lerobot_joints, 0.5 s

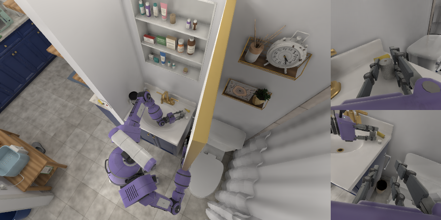R joints 42 36 -36 113 -132 47 -6, 539 77 924, 42 74 -53, 87 -50 -1, 42. L joints 74 77 -113 109 -39 -75 -35, 585 383 893, 97 15 -19, 16 -99 0, 35. Torso joints 485. Camera 291 -248 2448, 8 42 -90, 95 -30 -6
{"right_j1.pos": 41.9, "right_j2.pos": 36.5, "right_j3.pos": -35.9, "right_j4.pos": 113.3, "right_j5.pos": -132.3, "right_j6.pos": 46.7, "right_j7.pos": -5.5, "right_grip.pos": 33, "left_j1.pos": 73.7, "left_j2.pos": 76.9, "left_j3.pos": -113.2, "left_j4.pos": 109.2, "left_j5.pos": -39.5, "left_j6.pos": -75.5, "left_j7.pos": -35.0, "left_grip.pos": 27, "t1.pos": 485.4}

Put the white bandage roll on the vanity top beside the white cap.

{"right_j1.pos": 41.9, "right_j2.pos": 36.5, "right_j3.pos": -35.9, "right_j4.pos": 113.3, "right_j5.pos": -132.3, "right_j6.pos": 46.7, "right_j7.pos": -5.6, "right_grip.pos": 33, "left_j1.pos": 73.4, "left_j2.pos": 76.6, "left_j3.pos": -113.1, "left_j4.pos": 108.7, "left_j5.pos": -39.5, "left_j6.pos": -75.5, "left_j7.pos": -34.9, "left_grip.pos": 38, "t1.pos": 485.4}
